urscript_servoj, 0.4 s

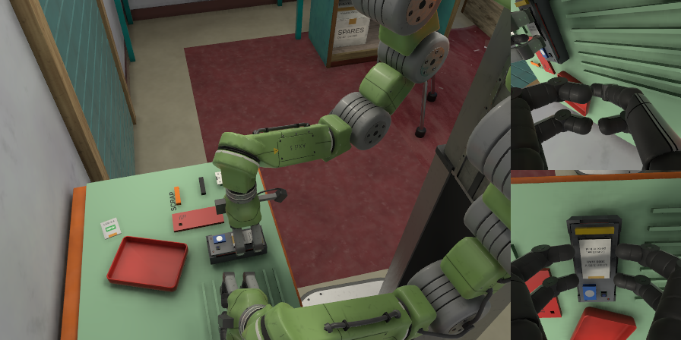R joints -23 -32 60 81 125 141 56, 377 -70 875, 0 0 -100, -4 100 0, 39, tips 19 -28 130, 18 27 130, -18 27 131, -18 -27 131. L joints 11 -18 26 108 88 -130 -46, 429 105 918, 22 -60 -77, 17 80 -58, 0, tips 0 0 147, 18 -11 108, -18 -11 109, -18 11 109. Torso joints 748. Base. Camera 434 463 1664, -11 -67 -73, -98 18 -2
servoj([-0.4044, -0.5551, 1.0494, 1.4131, 2.1897, 2.4585, 0.9839]) # right
rq_move(176) # right
set_thumb([0.019, -0.028, 0.130]) # right
set_index([0.018, 0.027, 0.130]) # right
set_middle([-0.018, 0.027, 0.131]) # right
set_ring([-0.018, -0.027, 0.131]) # right
servoj([0.1959, -0.3164, 0.4502, 1.8799, 1.5341, -2.2739, -0.7970]) # left
rq_move(255) # left
set_thumb([0.000, 0.000, 0.147]) # left
set_index([0.018, -0.011, 0.108]) # left
set_middle([-0.018, -0.011, 0.109]) # left
set_ring([-0.018, 0.011, 0.109]) # left
set_torso([0.748])
set_base([0.000, 0.000, 0.0000])

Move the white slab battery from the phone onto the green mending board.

servoj([-0.4039, -0.5462, 1.0192, 1.4217, 2.2112, 2.4293, 1.0046]) # right
rq_move(178) # right
set_thumb([0.019, -0.026, 0.130]) # right
set_index([0.018, 0.026, 0.130]) # right
set_middle([-0.018, 0.026, 0.131]) # right
set_ring([-0.018, -0.026, 0.130]) # right
set_thumb([0.001, 0.000, 0.147]) # left
set_ring([-0.018, 0.011, 0.108]) # left
set_base([0.000, 0.000, -0.0002])
